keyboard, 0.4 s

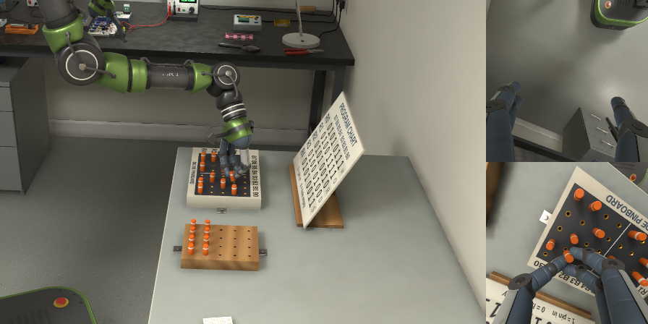R 21 820 1468, 0 100 0, -59 0 81, 0, tips 0 -7 143, 12 12 147, -12 -1 142. L -453 757 2269, 0 100 0, -91 0 -41, 126, tips 0 75 145, 12 -74 147, -12 -74 147. Base. Camera 895, 2 47 88, 100 -5 0

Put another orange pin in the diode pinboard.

R> d4 f20 s3 index 0 -1 -1
